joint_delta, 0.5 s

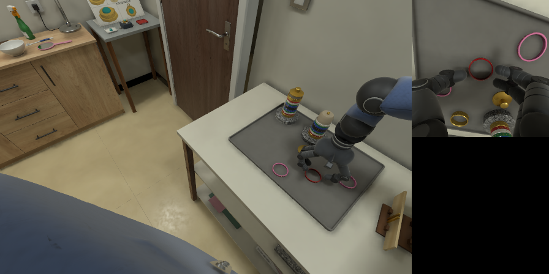R joints 101 21 -118 110 -64 2 88, 672 -28 40, 0 0 -100, 1 100 0, 54, tips 0 -39 164, 15 37 165, -15 38 165. Torso joints 692. Camera 117 45 703, 49 41 -77, 64 -77 -1

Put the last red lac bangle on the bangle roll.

R488499496492505491494501t500500500i500500500m500500500
